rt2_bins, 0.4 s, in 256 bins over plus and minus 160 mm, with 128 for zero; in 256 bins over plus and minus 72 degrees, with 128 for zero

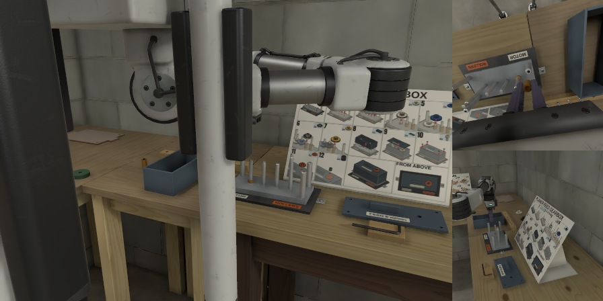R 553 3 124, 0 1 -100, -1 100 1, 16. Base. Camera -257 -343 399, 86 41 -31, 42 -91 -1

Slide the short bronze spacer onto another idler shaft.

0 143 82 129 128 128 128 255 128 128 128
